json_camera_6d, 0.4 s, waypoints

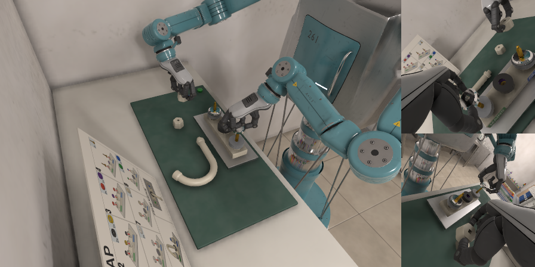R -61 -124 949, -3 71 70, 68 53 -51, 18, tips 18 23 107, 17 68 108, 7 45 63. L 113 -8 829, -3 71 70, 97 -16 21, 22, tips 17 -21 107, 17 -72 107, 6 -45 63. Base. Camera 1480, 3 -71 -70
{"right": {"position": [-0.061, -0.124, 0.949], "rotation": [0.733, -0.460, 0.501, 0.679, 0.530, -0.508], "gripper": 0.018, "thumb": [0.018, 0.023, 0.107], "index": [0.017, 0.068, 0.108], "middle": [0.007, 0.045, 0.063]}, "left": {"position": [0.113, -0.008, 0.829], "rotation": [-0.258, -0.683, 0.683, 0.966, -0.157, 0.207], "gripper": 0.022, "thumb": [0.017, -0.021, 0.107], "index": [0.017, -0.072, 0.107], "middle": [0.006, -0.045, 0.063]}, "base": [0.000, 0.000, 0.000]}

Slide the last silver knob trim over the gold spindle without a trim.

{"right": {"position": [-0.020, -0.125, 0.931], "rotation": [0.377, -0.641, 0.669, 0.926, 0.286, -0.248], "gripper": 0.003, "thumb": [0.018, 0.028, 0.105], "index": [0.018, 0.062, 0.106], "middle": [0.007, 0.045, 0.063]}, "left": {"position": [0.113, -0.008, 0.830], "rotation": [-0.258, -0.683, 0.683, 0.966, -0.157, 0.207], "gripper": 0.007, "thumb": [0.017, -0.027, 0.105], "index": [0.018, -0.067, 0.106], "middle": [0.006, -0.045, 0.063]}, "base": [0.000, 0.000, 0.000]}
